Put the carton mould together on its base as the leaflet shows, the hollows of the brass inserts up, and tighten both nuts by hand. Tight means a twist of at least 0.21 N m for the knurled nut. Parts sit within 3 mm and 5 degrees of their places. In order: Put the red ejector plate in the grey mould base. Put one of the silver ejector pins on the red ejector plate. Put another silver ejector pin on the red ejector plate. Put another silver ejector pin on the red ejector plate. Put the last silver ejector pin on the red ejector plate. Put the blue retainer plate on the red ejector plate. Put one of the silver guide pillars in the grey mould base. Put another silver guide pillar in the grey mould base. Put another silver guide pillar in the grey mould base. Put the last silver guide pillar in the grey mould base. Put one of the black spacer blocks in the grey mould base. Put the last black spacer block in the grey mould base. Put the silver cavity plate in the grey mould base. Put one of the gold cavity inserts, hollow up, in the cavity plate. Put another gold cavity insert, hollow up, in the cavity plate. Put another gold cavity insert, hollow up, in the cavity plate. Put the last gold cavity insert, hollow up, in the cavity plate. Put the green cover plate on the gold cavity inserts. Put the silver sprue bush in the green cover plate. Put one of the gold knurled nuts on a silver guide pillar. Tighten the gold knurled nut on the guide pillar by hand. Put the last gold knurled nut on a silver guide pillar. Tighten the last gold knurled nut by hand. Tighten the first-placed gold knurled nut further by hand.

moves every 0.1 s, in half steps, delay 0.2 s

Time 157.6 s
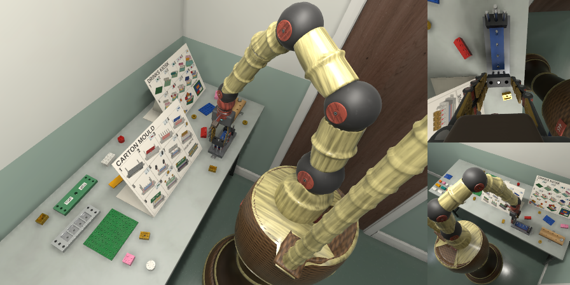C549 R530722449500600500589500455057e559564402

R501536496
R501532496
R501526496
R501516496
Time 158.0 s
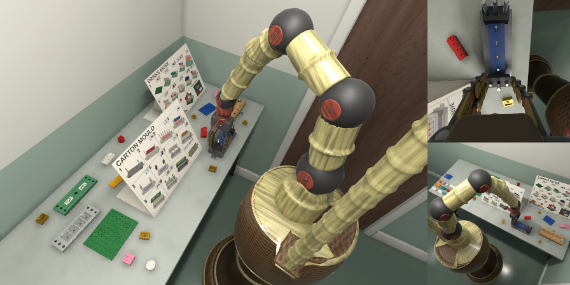C549 R530731449500600500589499455057e556569406

R501506496
hold
hold
R501500496500500500510
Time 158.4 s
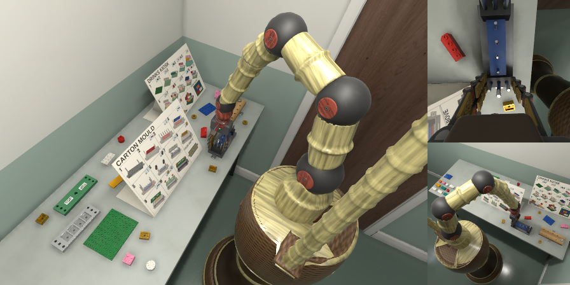C549 R530735449500600500589500455057e555572408

hold
hold
hold
R500498498
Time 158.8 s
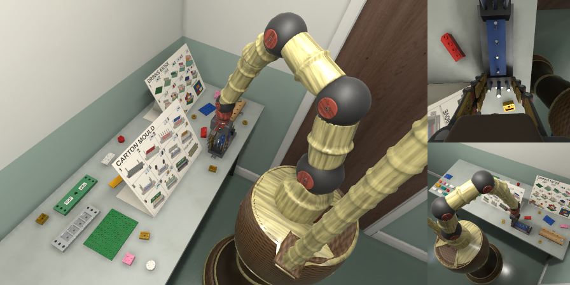C549 R530735449500600500589500455058e555572408

hold
hold
hold
R500480498
R498464493
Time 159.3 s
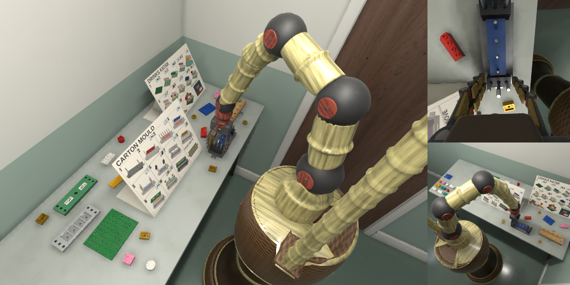C549 R530735448500600500589500455068e555572408

R488462474
R476472449
R461484424
R453492408
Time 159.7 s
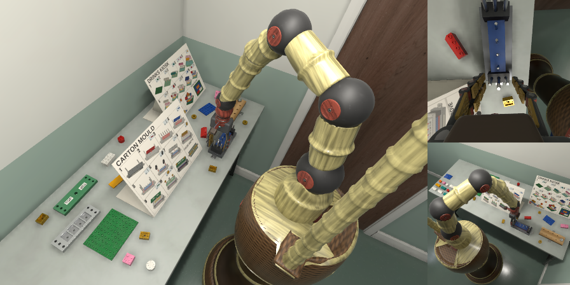C549 R529730446500600500589500455068e555568404

R450496401
R450496401
R453498400498502501500
R453500400
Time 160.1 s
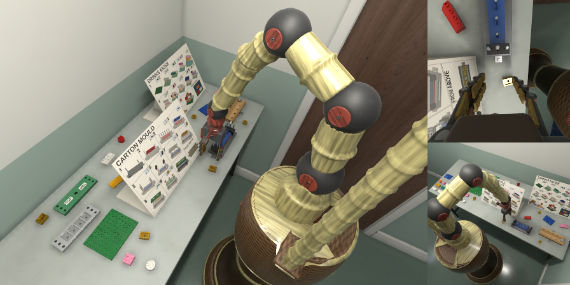C549 R519728428501600500589500455068e550565394

R450498401e472502448
R450496403
R452498402
R450496403
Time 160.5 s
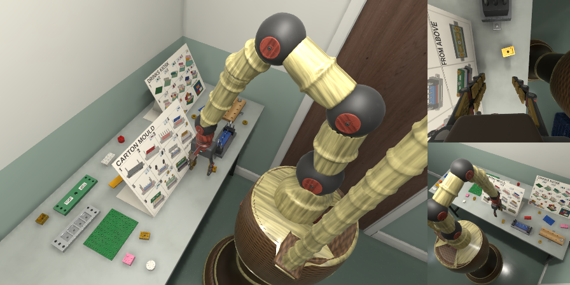C549 R509728407501600501589500454068e544564382

R452498404498502501500
R452498404
R450498401
R450498403
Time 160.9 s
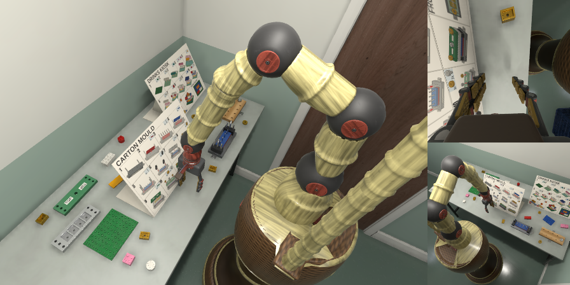C549 R498728386501600501589500454068e538564370

R447498405
R445498406
R438496411
R429496419498502501500
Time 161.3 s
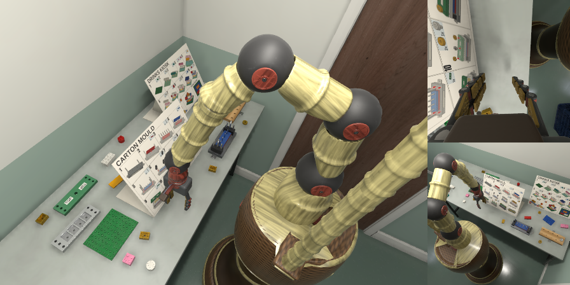C549 R487728366501600501589500454068e532565358

R421498429
R412498439
R402496453
R397496466
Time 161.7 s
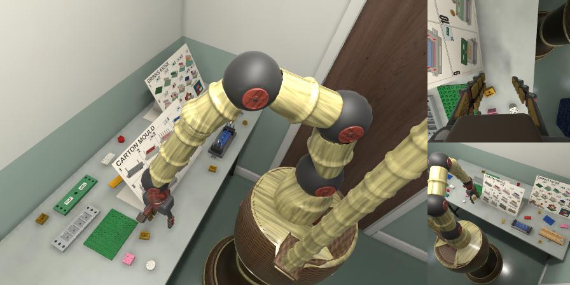C549 R472728348501600501588500453068e525569348

R396498481
R395498491
R394496503500502502500
R394494513
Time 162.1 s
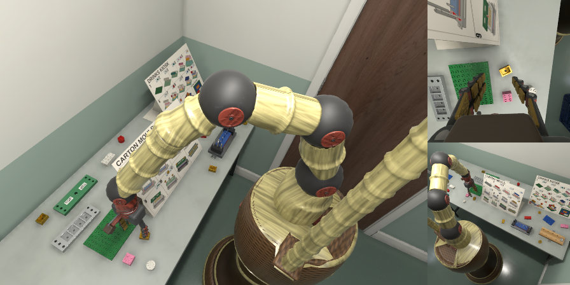C549 R450729340501600500588499453068e514576344

R395496517
R395496517
R394496519
R394498519
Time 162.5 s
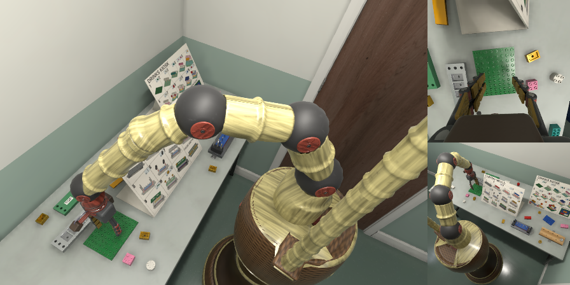C549 R426729341502600500588499452068e503587345

R401508519499502504500
R414518516
R444528511
R472530505
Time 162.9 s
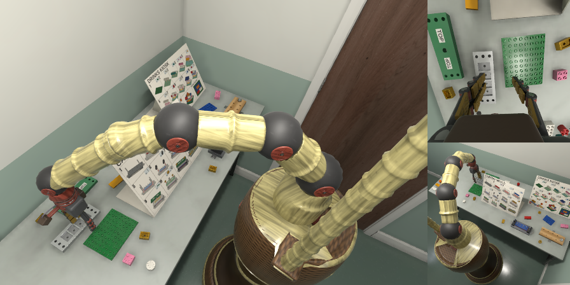C549 R403730345501600500588499452068e491602347

R493518502
hold
R504496501
hold
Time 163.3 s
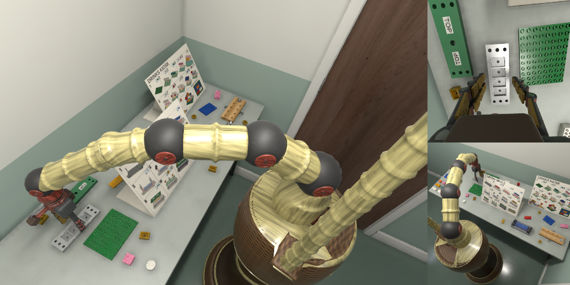C549 R394736347501600500587499451068e486614348

R502500500
R502512499500498500500
R505524497502496500500
R507528498
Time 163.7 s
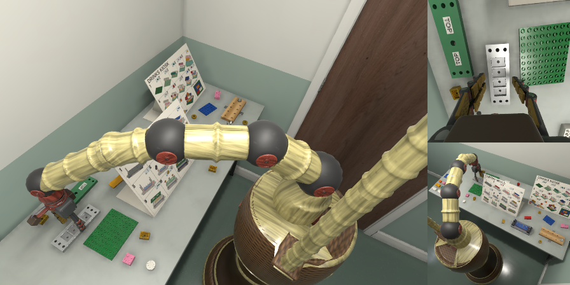C549 R394736347500600500587500451068e486614348

R502520499
R504510501
hold
hold
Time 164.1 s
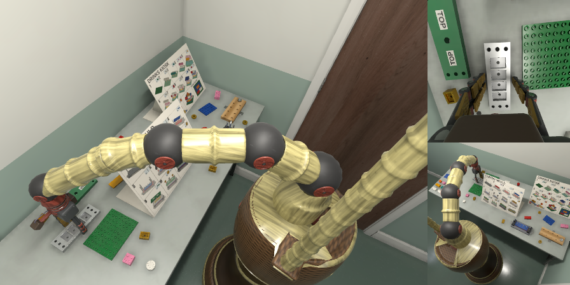C549 R394742346500600501588500453068e486618347

R502494500500500500460
R502496500500500500460
R502496500500500500460
hold
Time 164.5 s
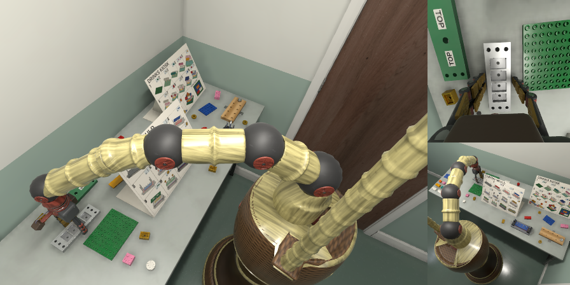C549 R395742346500600501588500453068e485618347

hold
R504494501500500502460
R504496501500500502490
R504496501500500500490
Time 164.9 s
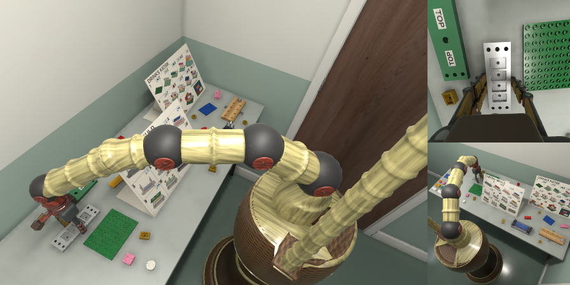C549 R394743346500600501588500453058e485618347

R504496501500500500490
hold
hold
hold
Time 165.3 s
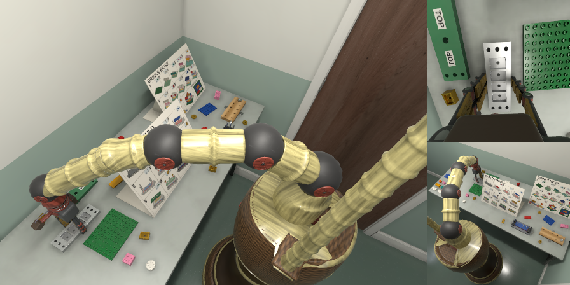C549 R394743346500600501588500453058e485618347

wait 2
R504470499
R506442499
R515408498
R532394496
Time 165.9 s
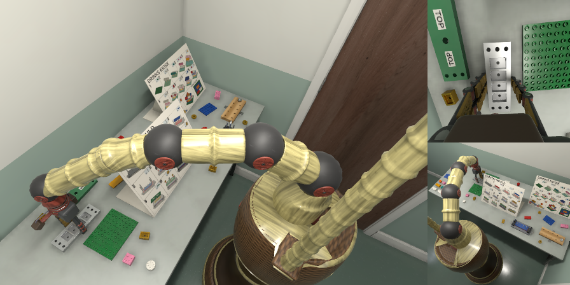C549 R395742346501600501588500453057e486617347

R554394491
R573406487
R590430485
R601446484
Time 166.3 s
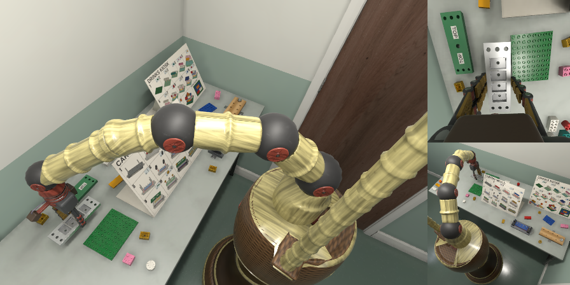C549 R401722345499600501588501453057e493598347

R610466482
R612476480
R615486483
R615490485
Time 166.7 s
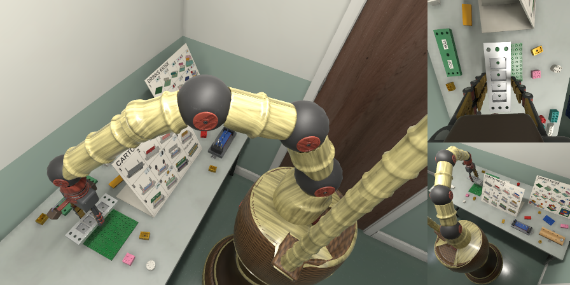C549 R421711342499600501588502453057e507578345

R615494493499498498500
R614496503
R615496518
R612494532
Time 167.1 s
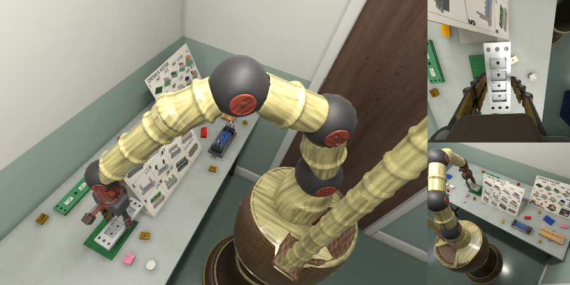C549 R445710339499600500588501453057e521566344

R604494546
R597494559501500496500
R587496573
R578496583
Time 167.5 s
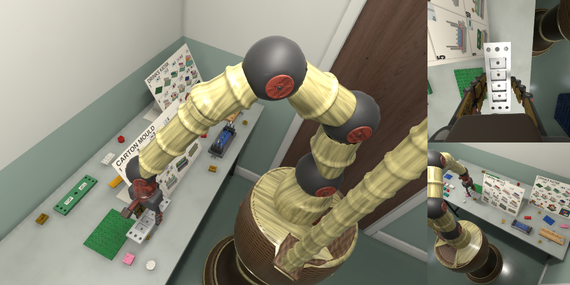C549 R468710345499600500589501454057e535558348

R570496591
R563494596
R558494599
R553494602
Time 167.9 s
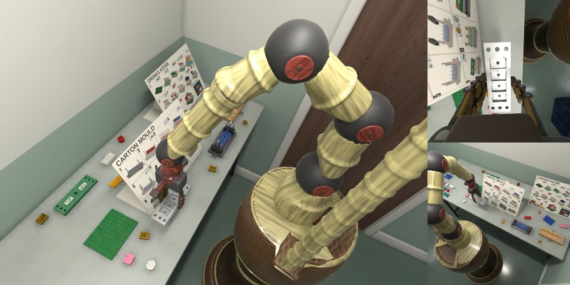C549 R485710362500600499589500454057e544554355

R553496602
R553496602502498499500
R555496602
R553494604
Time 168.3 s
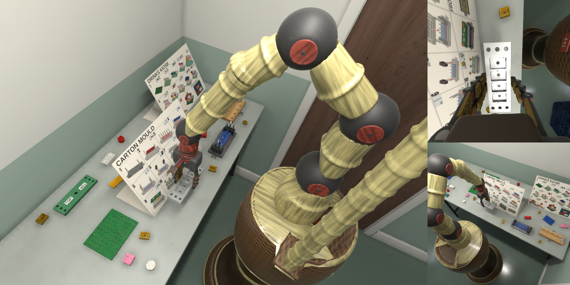C549 R497710384500600499589500454057e550552365

R553494604
R553494604
R555496602
R555496602
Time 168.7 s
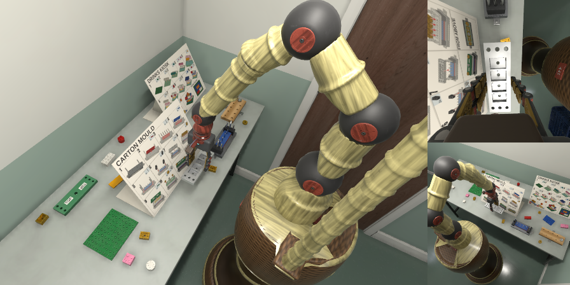C549 R508710405500600499589500454057e555552374

R553496602
R553496604
R555498604
R555498604
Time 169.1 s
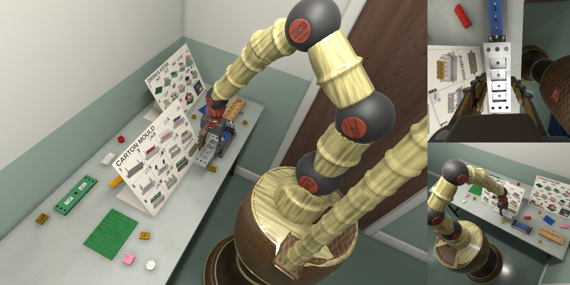C549 R519710427500600499589500454057e559554384

R553498604504498499500
R551500601
R546502590
R540506574
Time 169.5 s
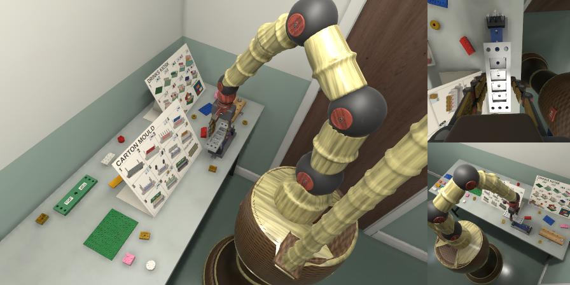C549 R530710449500600500589500455057e563557396

R525512547
R512516519
R501510502
Re497514503
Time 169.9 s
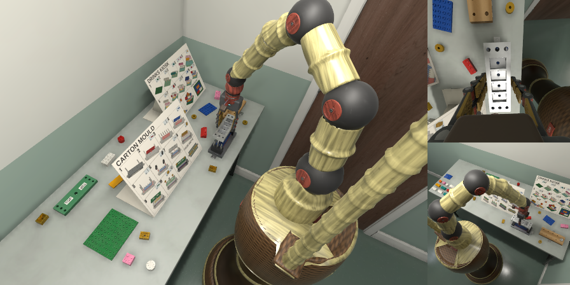C549 R538713464500600500589500455057e565561405

R500494500
hold
hold
hold
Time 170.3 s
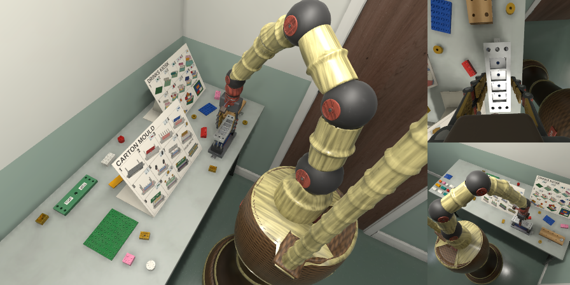C549 R538715465501600501589500455057e565562406

R500500498
R501504496498500500500
R501504496
R500500498
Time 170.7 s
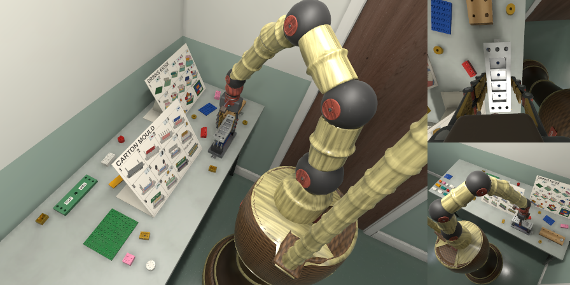C549 R539715465501600501589500455057e565563406

R500500498
R501500496
R501500496
R499502496
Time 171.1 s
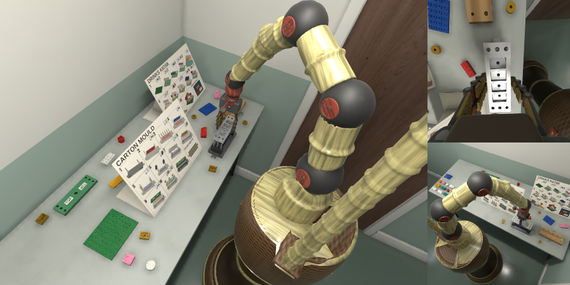C549 R539717465501600500589499455057e564564407

R499502498
R500500498
hold
hold
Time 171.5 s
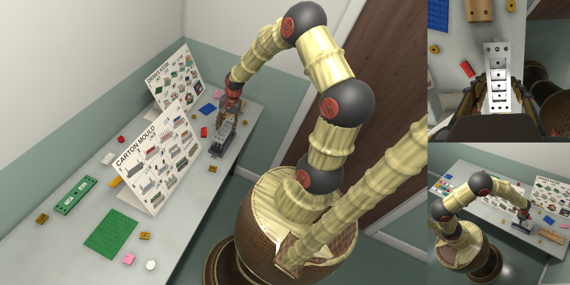C549 R538718465501600500589499455057e564565408

hold
R501502496
R501510496
R500512498
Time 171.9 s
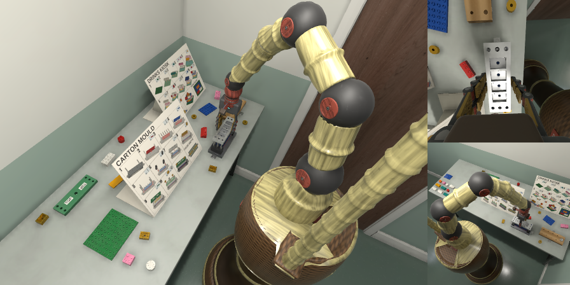C549 R538719465501600500589499455057e564565408

R500506498
R500502498
R500506498
R500508498
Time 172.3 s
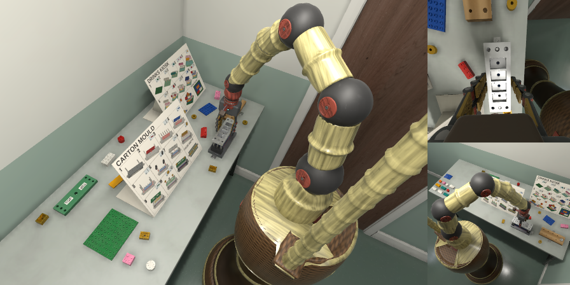C549 R539721465501600500589499455058e563566410

hold
hold
R500502498
R501498496
hold
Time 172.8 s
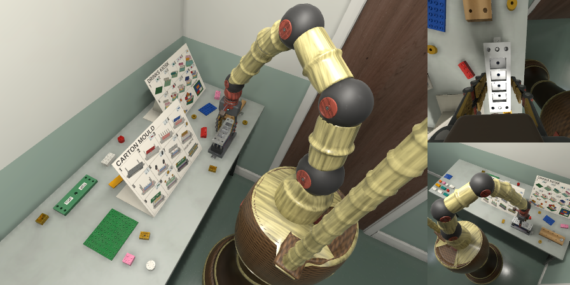C549 R538721465501600500589499455058e563567410

hold
R503498497
hold
R502498499
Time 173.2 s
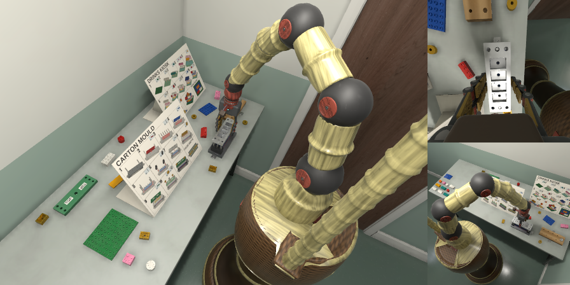C549 R538721465501600500589499455058e563566410

R500498500
hold
R498498500
hold
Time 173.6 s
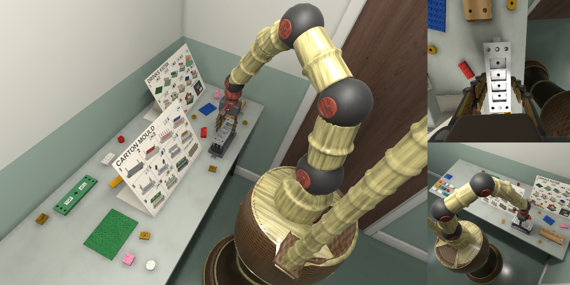C549 R539721465501600500589499455058e563566410

R497494495
R499492494
R501492494
R501494494
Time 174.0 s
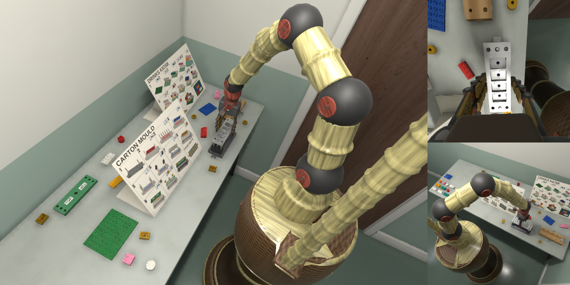C549 R538722465501600500589499455057e563567410

R503494495
R503496497
R500498498
R500500498
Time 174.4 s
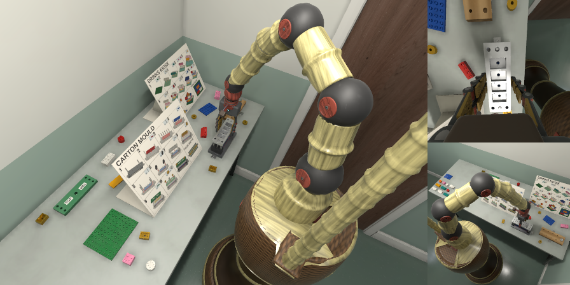C549 R539721465501600500589499455057e563566409

R500500498
R500500498
hold
hold
